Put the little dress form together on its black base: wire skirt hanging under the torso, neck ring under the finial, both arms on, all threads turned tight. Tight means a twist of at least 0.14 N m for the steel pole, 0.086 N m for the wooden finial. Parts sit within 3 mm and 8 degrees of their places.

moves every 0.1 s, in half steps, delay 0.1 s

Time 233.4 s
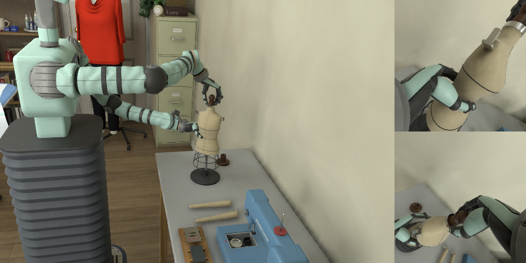C525 R520617575500600497595501531025t512520604i518558605m503559606e467574502 L519657577556517419418500443057t513496604i518426605m504426605e404642617

R498496499504396501500
R498496499504396501500
R498496499501396503500
R500496500501398503500
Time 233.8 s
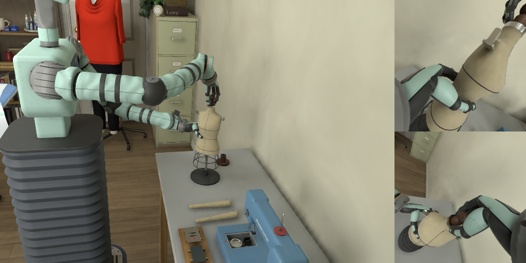C525 R520617575500600498536501593025t512520604i518558605m503559606e467582497 L519657577556517419418501443057t513496604i518426605m504426605e405642617

R497496503502414501500
R492498504503452499500
hold
hold
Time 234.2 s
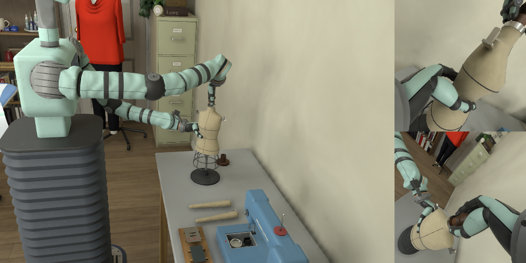C525 R520617576500600500497500600025t512520604i518558605m503559606e466582508 L519657578556517419418500443057t513496604i518426605m504426605e405642617

hold
hold
hold
R498496499
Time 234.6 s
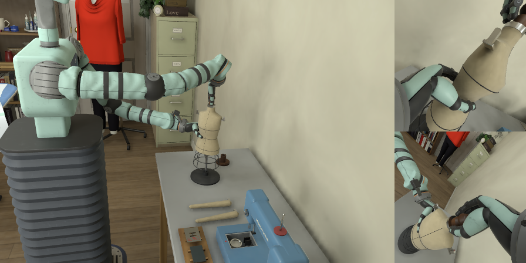C525 R520617575500600500497500600025t512520604i518558605m503559606e466582508 L519657577556517419418500443057t513496604i518426605m504426605e404642617

hold
hold
hold
R496496499t500502500i500498500m500497500
R498496499499500502500t500505500i500495500m500494500
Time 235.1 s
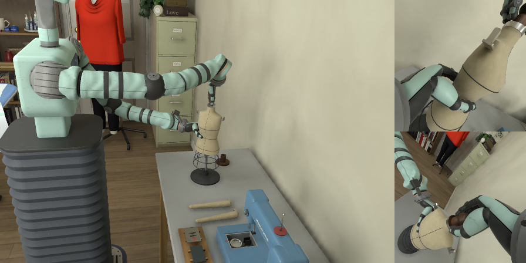C525 R521617575500600500497500600025t512520604i518558605m503558606e466581508 L519657577556517419418500443057t513496604i518426605m504426605e405642617

Ri500495500m500494500
R496496501t500504500i500495500m500494499
Rt500499500i500499500m500494500
R496496499500506500500t500502499i500498499m500499499
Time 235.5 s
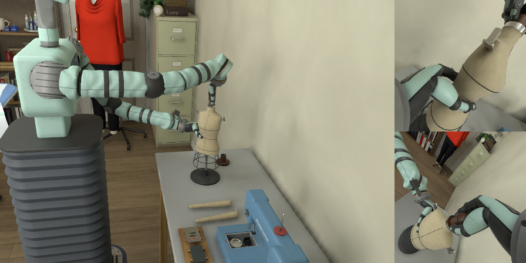C525 R521617576499600500497500600017t512523605i518554606m503552606e466581510 L519657577556517419418500443057t513496604i518426605m504426605e405642617

R497496497498542499500t501508498i499496499m500499499
R497496497499578497500t501511497i499494498m500499498
R495496496501594498500m500497499 Lt501482499
R494496498503598499500t501510498i500493498
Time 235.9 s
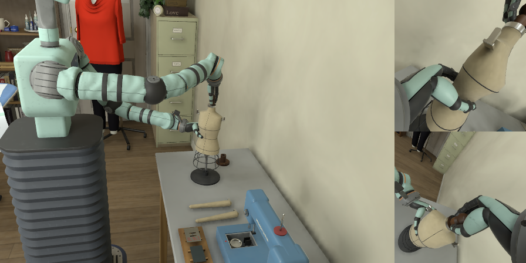C525 R521617576500600498536502593015t512525604i518553605m503552605e467582501 L519657577556517419418500443057t513496604i518426605m504426605e405642617

R496496501503598499500t501511497i500492498m501496499
R497496503502598501500t501512497e499460516
R497496503502598501500
R497496501500598500500m500496498
